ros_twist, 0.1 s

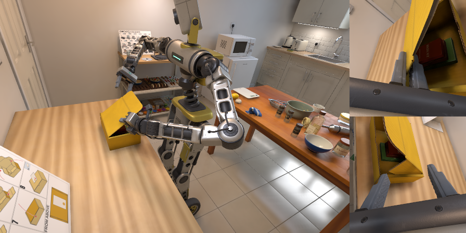R 355 -145 1030, 47 70 -53, 76 -3 64, 66. L 416 85 975, 38 -87 -31, -57 4 -82, 7. Base. Camera 578 805 1466, -44 -73 -53, -88 47 10

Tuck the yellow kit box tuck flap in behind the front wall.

right_twist: {linear: {x: 0.024, y: 0.087, z: 0.118}, angular: {x: -0.44, y: 0.66, z: -0.35}}
right_gripper: {position: 0.066}
left_twist: {linear: {x: 0.000, y: 0.000, z: 0.000}, angular: {x: 0.00, y: 0.00, z: 0.00}}
left_gripper: {position: 0.000}
cmd_vel: {linear: {x: 0.000, y: 0.000}, angular: {z: 0.00}}
